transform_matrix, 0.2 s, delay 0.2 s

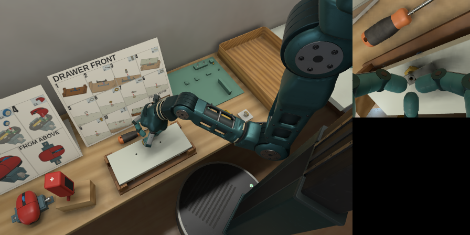R 389 125 86, 16 32 -93, -98 -4 -18, 13, tips 0 -15 136, 13 7 136, -13 7 136. Base. Camera 103 384 831, 28 -45 -85, -82 -57 3
matrix: 0.093 -0.982 0.163 0.389 -0.945 -0.036 0.325 0.125 -0.313 -0.184 -0.932 0.086; gripper: 0.013; thumb: 0.000 -0.015 0.136; index: 0.013 0.007 0.136; middle: -0.013 0.007 0.136
base: 0.000 0.000 0.000

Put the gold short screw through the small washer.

matrix: -0.120 -0.979 0.167 0.392 -0.959 0.158 0.236 0.074 -0.257 -0.131 -0.957 0.112; gripper: 0.015; index: 0.013 0.008 0.136; middle: -0.013 0.008 0.136
base: 0.000 0.000 -0.001
